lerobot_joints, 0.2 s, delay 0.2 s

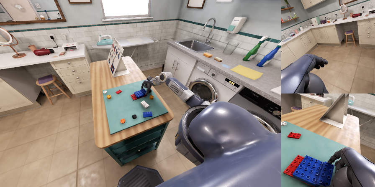R joints 74 60 -76 77 75 -56 8, 558 -382 47, 5 38 -92, 99 -13 0, 38, tips 14 11 124, 15 83 125, 7 45 62, -10 43 56, -22 42 51. L joints -37 -58 133 139 96 -89 27, 234 389 246, 35 -17 -92, -79 -58 -19, 96, tips 15 12 123, 21 -106 124, 4 -106 125, -13 -107 122, -28 -104 102. Torso joints 588. Base. Head -33 45. Camera 99 -45 591, 59 -38 -71, -55 -84 0
{"right_j1.pos": 73.6, "right_j2.pos": 60.0, "right_j3.pos": -75.6, "right_j4.pos": 76.5, "right_j5.pos": 75.1, "right_j6.pos": -56.1, "right_j7.pos": 8.1, "right_grip.pos": 40, "right_thumb_x.pos": 14.4, "right_thumb_y.pos": 11.0, "right_thumb_z.pos": 124.4, "right_index_x.pos": 15.0, "right_index_y.pos": 83.2, "right_index_z.pos": 125.4, "right_middle_x.pos": 6.5, "right_middle_y.pos": 44.7, "right_middle_z.pos": 62.4, "right_ring_x.pos": -10.0, "right_ring_y.pos": 43.0, "right_ring_z.pos": 55.9, "right_little_x.pos": -21.9, "right_little_y.pos": 41.8, "right_little_z.pos": 50.8, "left_j1.pos": -36.7, "left_j2.pos": -57.9, "left_j3.pos": 132.9, "left_j4.pos": 138.8, "left_j5.pos": 96.2, "left_j6.pos": -89.5, "left_j7.pos": 26.9, "left_grip.pos": 100, "left_thumb_x.pos": 15.0, "left_thumb_y.pos": 12.0, "left_thumb_z.pos": 123.1, "left_index_x.pos": 21.1, "left_index_y.pos": -105.6, "left_index_z.pos": 124.2, "left_middle_x.pos": 4.0, "left_middle_y.pos": -106.2, "left_middle_z.pos": 125.3, "left_ring_x.pos": -12.6, "left_ring_y.pos": -106.9, "left_ring_z.pos": 121.5, "left_little_x.pos": -28.2, "left_little_y.pos": -104.4, "left_little_z.pos": 102.2, "t1.pos": 587.9, "forward.pos": 0.0, "left.pos": 0.0, "turn_left.pos": 0.0, "pan.pos": -33.2, "tilt.pos": 45.3}

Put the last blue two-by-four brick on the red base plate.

{"right_j1.pos": 73.6, "right_j2.pos": 59.5, "right_j3.pos": -75.8, "right_j4.pos": 76.2, "right_j5.pos": 74.8, "right_j6.pos": -55.7, "right_j7.pos": 7.8, "right_grip.pos": 24, "right_thumb_x.pos": 16.7, "right_thumb_y.pos": 38.4, "right_thumb_z.pos": 119.5, "right_index_x.pos": 17.6, "right_index_y.pos": 56.5, "right_index_z.pos": 120.5, "right_middle_x.pos": 6.5, "right_middle_y.pos": 44.7, "right_middle_z.pos": 62.3, "right_ring_x.pos": -10.3, "right_ring_y.pos": 42.4, "right_ring_z.pos": 56.2, "right_little_x.pos": -21.4, "right_little_y.pos": 41.3, "right_little_z.pos": 51.1, "left_j1.pos": -36.7, "left_j2.pos": -57.9, "left_j3.pos": 132.9, "left_j4.pos": 138.8, "left_j5.pos": 96.2, "left_j6.pos": -89.5, "left_j7.pos": 26.9, "left_grip.pos": 100, "left_thumb_x.pos": 15.0, "left_thumb_y.pos": 12.0, "left_thumb_z.pos": 123.1, "left_index_x.pos": 21.1, "left_index_y.pos": -105.6, "left_index_z.pos": 124.2, "left_middle_x.pos": 4.0, "left_middle_y.pos": -106.2, "left_middle_z.pos": 125.3, "left_ring_x.pos": -12.6, "left_ring_y.pos": -106.9, "left_ring_z.pos": 121.5, "left_little_x.pos": -28.2, "left_little_y.pos": -104.3, "left_little_z.pos": 102.2, "t1.pos": 587.8, "forward.pos": 0.0, "left.pos": 0.1, "turn_left.pos": 0.0, "pan.pos": -33.2, "tilt.pos": 45.3}
